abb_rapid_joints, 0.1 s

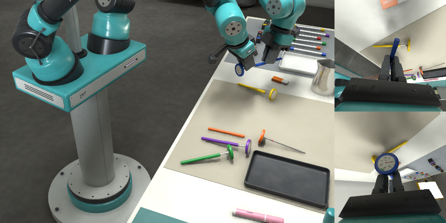R joints -32 51 94 -9 21 -22, 648 136 130, 24 41 -88, -87 50 0, 14. L joints -5 46 81 -8 61 -109, 694 215 125, -12 -21 -97, 87 -50 0, 8. Camera 1031 -945 750, -44 67 -59, 84 55 1
T_ROB_R: MoveAbsJ [-32.1,50.8,93.9,-8.9,21.5,-22.4], vmax, fine, tool0;
T_ROB_R: g_MoveTo 13.9;
T_ROB_L: MoveAbsJ [-5.1,46.4,80.6,-8.0,60.7,-109.4], vmax, fine, tool0;
T_ROB_L: g_MoveTo 7.9;

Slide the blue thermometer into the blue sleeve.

T_ROB_R: g_MoveTo 0.0;
T_ROB_L: MoveAbsJ [-5.0,46.4,80.6,-7.9,60.8,-109.5], vmax, fine, tool0;
T_ROB_L: g_MoveTo 0.0;
